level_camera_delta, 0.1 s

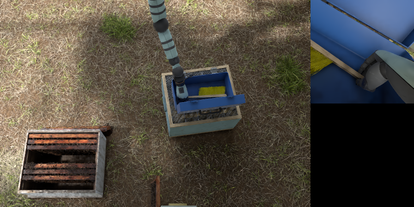R 184 1968 806, 17 99 2, 14 0 -99, 14, tips 15 29 125, 21 59 125, 5 57 125, -12 56 122, -29 54 109. Base. Camera 2261, -2 93 36, 100 2 0

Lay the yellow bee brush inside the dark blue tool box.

R500502501500500500501t500501499i500501500m500502500r500502500l500502500 B500500500
